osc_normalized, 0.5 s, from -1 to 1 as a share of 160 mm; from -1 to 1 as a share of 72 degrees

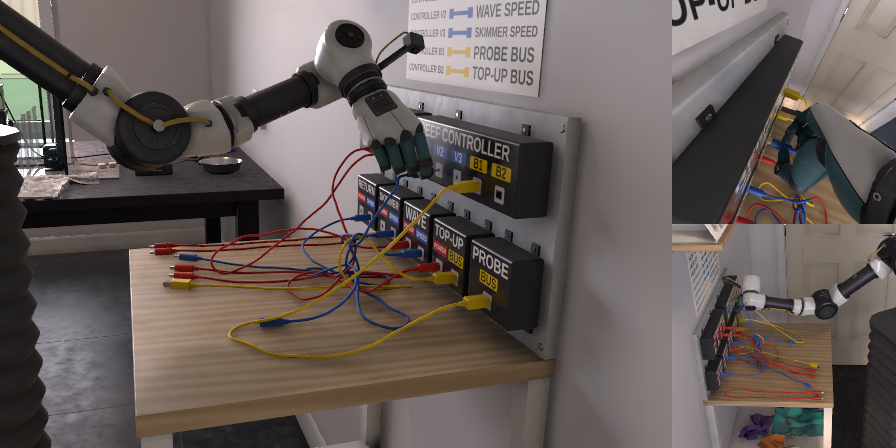R 532 -538 185, 32 -19 -93, -51 -86 0, 0, tips 17 36 106, 18 56 108, 7 45 63, -11 43 56, -22 42 51. Base. Camera -236 -1115 373, 69 67 -26, 70 -72 1

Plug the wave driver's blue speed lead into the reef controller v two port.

[0.073, -0.034, 0.021, 0.000, 0.000, 0.000, 1.00, 0.000, 0.000, 0.000, 0.000, 0.000, 0.000, 0.000, 0.000, 0.000, 0.000, 0.000, 0.000, 0.000, 0.000, 0.000, 0.000, 0.000, 0.000]
